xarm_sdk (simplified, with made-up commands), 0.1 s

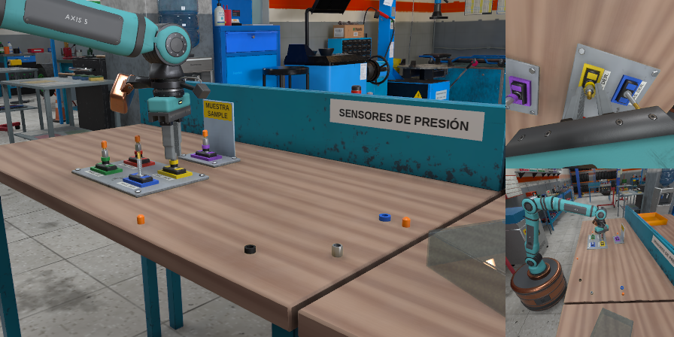R 794 198 58, 1 0 -100, -63 -78 -1, 21. Camera 543 -873 296, 36 90 -25, 92 -38 -2
arm.set_servo_cartesian([794.1, 197.9, 57.5, -179.7, -0.3, -38.9])
arm.set_gripper_position(163)

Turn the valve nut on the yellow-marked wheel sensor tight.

arm.set_servo_cartesian([793.8, 197.3, 57.1, -179.9, 0.2, -33.0])
